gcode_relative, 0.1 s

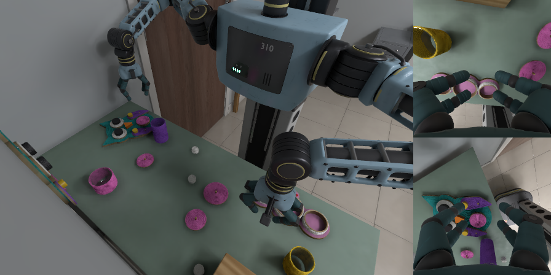R 263 -450 112, 1 0 -100, -95 32 0, 57, tips 19 -37 131, 19 36 131, -19 36 131, -19 -36 131. L 347 231 102, 0 0 -100, 23 -97 0, 35, tips 18 26 110, 19 -26 110, -19 -25 110, -19 26 110. Base. Camera 625 281 618, -52 -47 -72, -67 74 -1

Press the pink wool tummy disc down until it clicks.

T1 G91 G1 X-3.9 Y-6.9 Z5.0 A0.0 B0.0 C0.0 S59.3
T2 G91 G1 X0.0 Y0.0 Z0.0 A0.0 B0.0 C0.0 S34.4
